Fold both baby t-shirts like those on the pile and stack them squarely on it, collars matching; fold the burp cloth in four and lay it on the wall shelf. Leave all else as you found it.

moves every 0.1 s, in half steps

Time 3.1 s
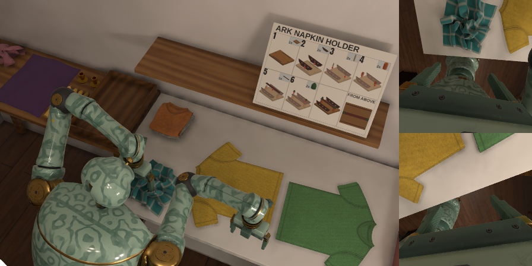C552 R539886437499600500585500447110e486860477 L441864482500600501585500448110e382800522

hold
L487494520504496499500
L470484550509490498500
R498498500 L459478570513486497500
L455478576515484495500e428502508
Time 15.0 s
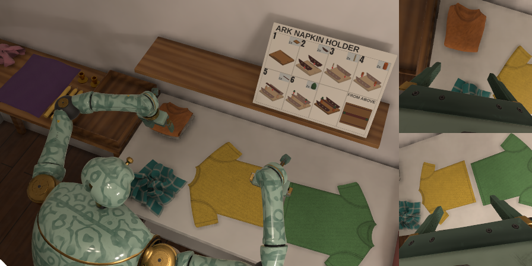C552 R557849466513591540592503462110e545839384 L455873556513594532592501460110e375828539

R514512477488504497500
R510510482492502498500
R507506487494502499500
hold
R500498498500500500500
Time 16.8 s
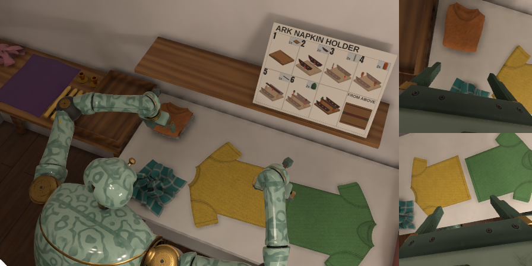C552 R559851463515593534592500460110e547839383 L456873555513594532592501460110e377828537

R490498500 B500494502
R487498501500502500500 B501493502
R487498503 B501492502
R487500503 B500492502
R485498503 B500491502
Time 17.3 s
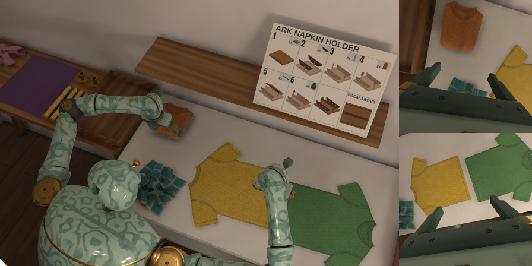C552 R559851463515593534592500460110e550838383 L459873553513594532592501461110e380829535

R483498502 B501490502
R483500504500502500500 B501490502
R483500504 B501489503
R481498504 B501488503
R481498504 B501488503
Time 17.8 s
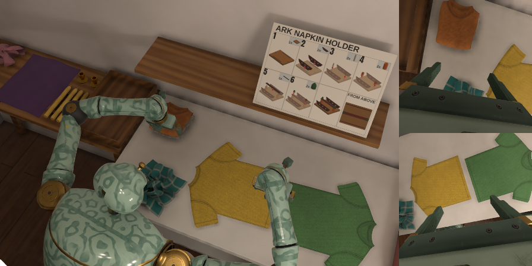C552 R559850463515593534592500460110e556838383 L462873552513594532592501462110e384828533

R479500503 B501488503
R476498505500502500500 B501487503
R476498505 B501486503
R478500505 L500498498 B501486503
R478500505 B501486503
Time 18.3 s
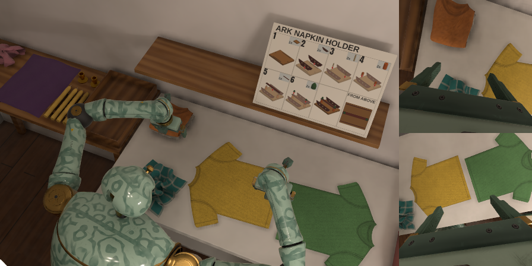C552 R559851463515593534592500460110e562836383 L468873549512594532593501463110e389828529

R474498506500502500500 B501485504
R474498506 B501485504
R474498504 B501484504
R474498506 B502484504
R474498506500502500500 B502484504
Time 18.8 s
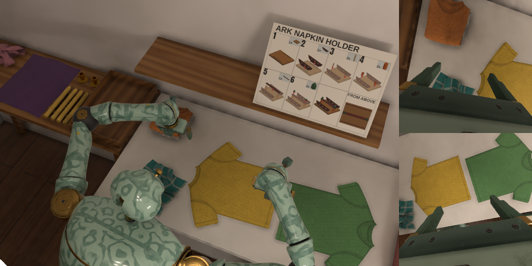C552 R559850463515593534592500461110e570835384 L473873546512594533594501465110e394828525

R473500508 B501483503
R472498506 B501483504
R472498504501502502500 B501483504
R472500506 B501483504
R472500506500502500500 B501483504
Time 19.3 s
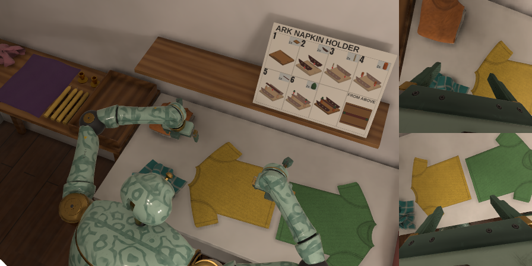C552 R559851463515593535592500460110e578832386 L479873543511594533594501466110e401828521

R472498506 B502483504
R472498506 B502483504
R471498508 B501483504
R471498508500502500500 B501482504
R472498506 B501482504
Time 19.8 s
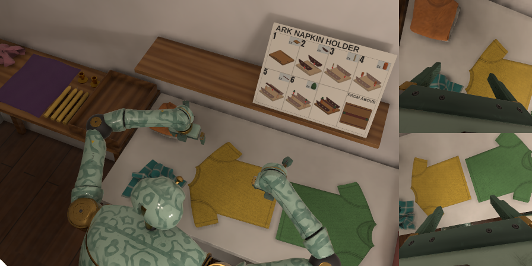C552 R559850463515593534592500460110e586829389 L486873539511594533595501467110e408828516

R472500506500502500500 B501483504
R472500506 B502483504
R472498506 B502483504
R474498506500502500500 B501483504
R472498506 B501483504
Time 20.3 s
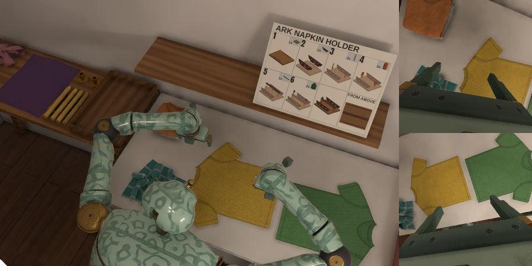C552 R559850463515593534592500460110e593825392 L492873537510594533595501469110e414828512

R472498506 B501484504
R474500506 B501484504
R474500506500502500500 B501484504
R476498505 B502485504
R474498504 B502485504
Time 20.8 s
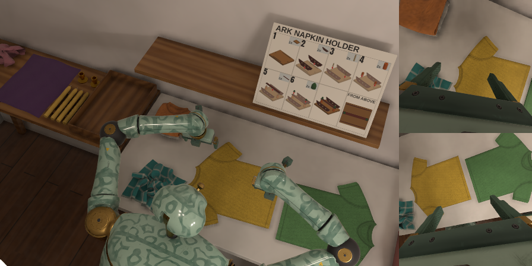C552 R559850463515593534592499460110e599822396 L497873534510594533595501470110e420828509

R474500506e493494521 B501485503
R476498505500502500500e495496519 B501486503
R479498503 B501486503
R478498505 B501486503
R481500504 B501487503
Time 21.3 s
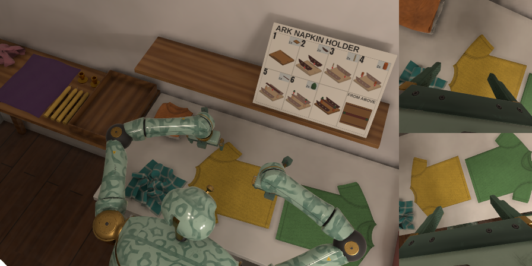C552 R559850463515593534592499461110e604819400 L503873532509594533596501471110e426828505

R479500503501502502500 B501488503
R478498505 B501488503
R481498504 B501489503
R485498503 B501489503
R483498502 B500490502
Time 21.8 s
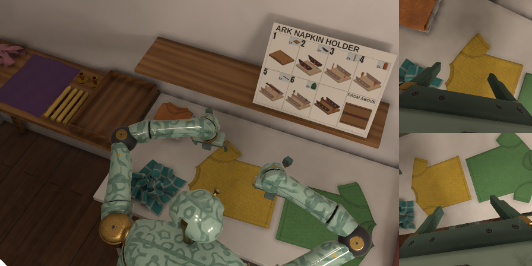C552 R559850464514593535592500461110e608817403 L507873530509594533596501473110e431828503

R485498503500502500500 B500491502
R485498503 B501491502
R485500503 B501492502
R489500504 B501493502
R487498501 B500493502
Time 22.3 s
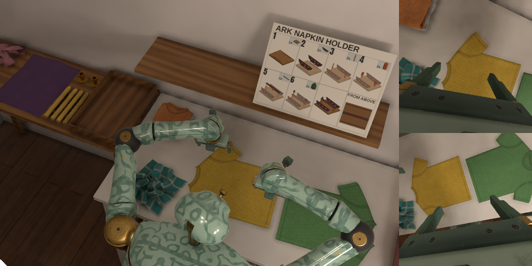C552 R559850464514593534592500461110e609815405 L510873529509594533596501473110e434828501

R489498502 B500494502
R492500500 B501495501
R491500502 B501495501
R494500501 B500496501
R496498499 B500497501
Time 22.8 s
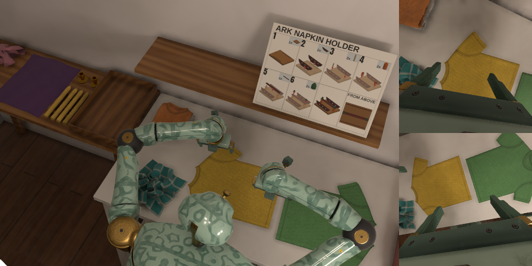C552 R559851464514593534592500461110e611814407 L512873528508594533596501474110e436828500

R496498499 B500498500
B500498500
R498498500500502500500
R499498498
hold
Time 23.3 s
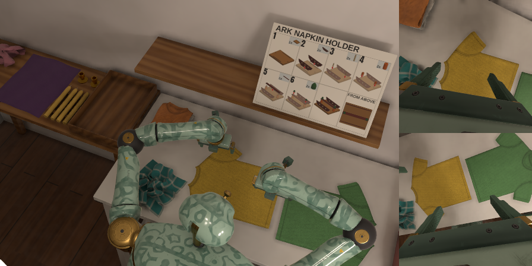C552 R559850464514593534592500460110e611814407 L513873528508594533596501474110e437828499

hold
hold
R500516500496486499494 L496508481499514504494
R500532502493472496487 L490518463497528505488
R499538504493468496500 L489522458497532505500
R497536503493466496493 L489520458496532507495
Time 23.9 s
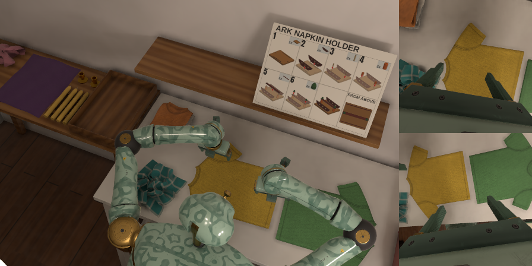C552 R559856464511594533597497476097e613819409 L511876522511595530591503458098e433831500

R500538502493466496500 L490520456496532507500
R500538502493466496494 L489522458494532507494
R500538502493468496500 L491522459494532507500
R500536502493468496493 L489522458496532507494
R500536502493468496500 L490522456496532507500
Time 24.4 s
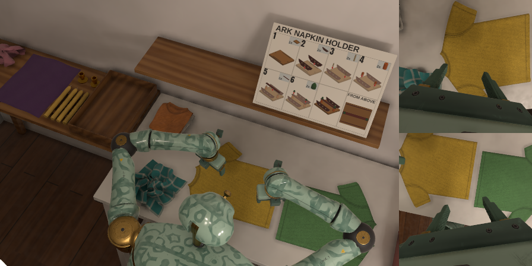C552 R559867465504596528599493508077e616830412 L509883511512596523574507433081e430835500

R500538502493466496494e505548514 L490522456496532507494
R500538502493466496500e503546513 L489522458496532507500
R501538502491468496493 L489520458494532507495
R501536502493468496500 L487520458494532507500
R500536502493468496494 L487522458496532507494
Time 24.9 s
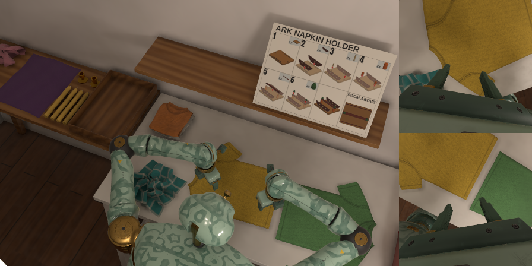C552 R559877466500598521592492539064e617841414 L506889499512598515549508413070e428839501

R500538502493468496500 L489522458496532507500
R501538502493468496493 L489522458496530507494
R501536502493468496500 L487520458496532507500
R500536502493466496494 L487520458496532507494
R500536502493466496500 L489522458494532507500
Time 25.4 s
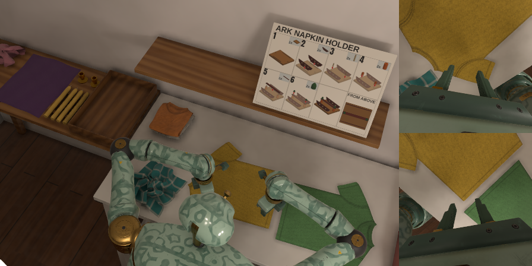C552 R559888467498599514574493566045e616851417 L503895488509599509520507402052e428843502

R501538502493468496493 L489522458494532507494
R504538501493468496500e492538508 L487522458496532507500
R502536500493468496493e492538508 L487520458496532507495
R501536502493468496500 L487520458496532507500
R501536502493466496494 L487522460496532507494
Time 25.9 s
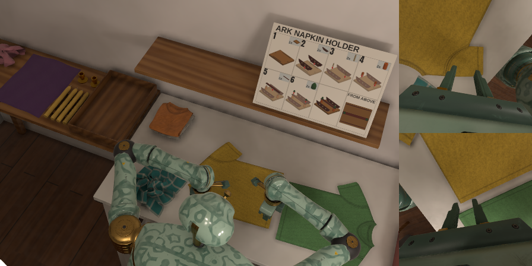C552 R560898468498600505550496586031e614860419 L500901477504600503489503401041e431847502

R501536502493466496500 L487522460496532507500e514526501
R502534500493470496500 L488520462497528505500
R502520500495482497500 L493510476497518503500
R500506500 L498502491
hold
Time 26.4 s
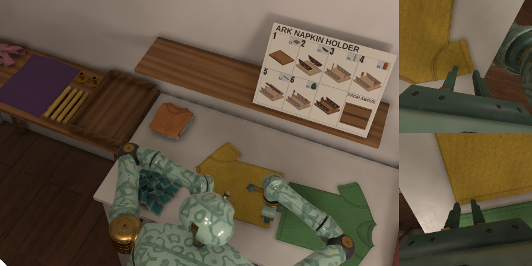C552 R560905468500600500530500595025e612865420 L498905469500600500469500405035e434852502

hold
hold
hold
R500498498
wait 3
R499514498 L500516498
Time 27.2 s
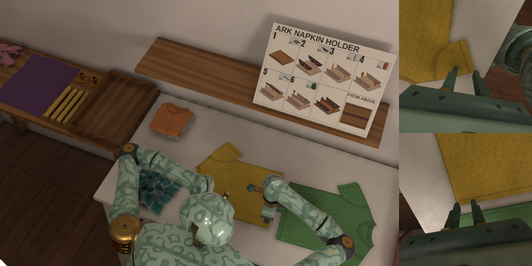C552 R560905468500600500531500595025e612865420 L498905469500600500469500405035e434852502

R499528498 L500530498
R499532498 L500532498
R498526500 L500526500
R498520500502500500500 L500520498
R499516498 L500516500
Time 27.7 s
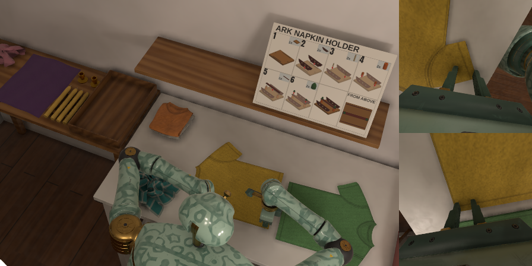C552 R560913468500600500531500595025e611871419 L498913469500600500469500405035e434858502

R499510498 L498510500
R499510498 L498508500
hold
hold
R500510500498500500495e496516499 L500510502500500500493
R501510502498500500490e496516499 L501510504500500500490
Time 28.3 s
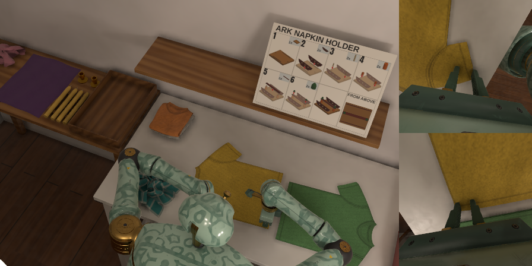C552 R560913468500600501531499595016e611872419 L498913469500600500469500405026e433858502

R501510504e498510500 L502508507500498500494
R503510505500500502496e498506500 L502508509500498500490
R502510507 L502510509
R502510507500500500496 L502508509500500500495
R502510507 L502508511
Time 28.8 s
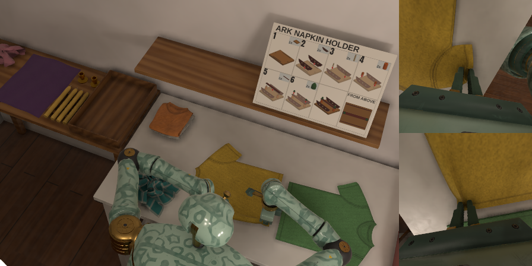C552 R560913469500600501531500595009e611872419 L498913471501600500469500405012e433859502

R502510507500500500497 L502510511500500500496
R502510507 L502508509
R503510505 L502508509
R504510507 L504510511500500500495
R504510507 L504508509
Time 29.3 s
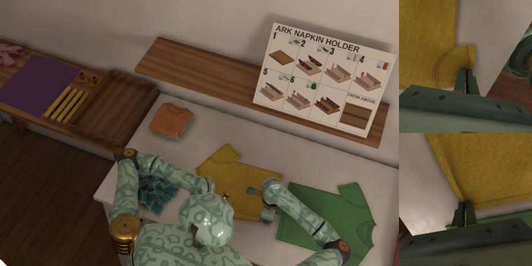C552 R560913470499600501531499595005e610872420 L499913473501600500469500405004e433859502

L502508507
hold
R503504505 L501498506
R503498505 L502486509
R503494505 L502476507
